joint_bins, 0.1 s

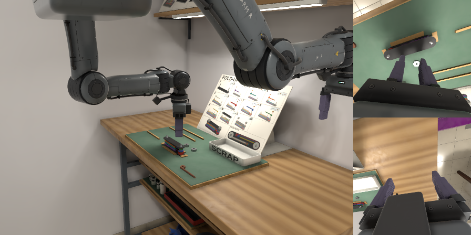R joints 39 -3 -5 61 2 -100 3, 637 -194 224, 0 0 -100, 0 -100 0, 94. L joints -4 -3 15 98 -26 -94 -18, 394 293 84, -1 0 -100, 49 87 -1, 35. Torso joints 650. Base. Camera -161 -628 452, 49 83 -28, 86 -51 0

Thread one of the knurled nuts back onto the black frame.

128 128 128 128 128 128 128 255 129 131 122 125 147 129 156 94 128 128 128 128
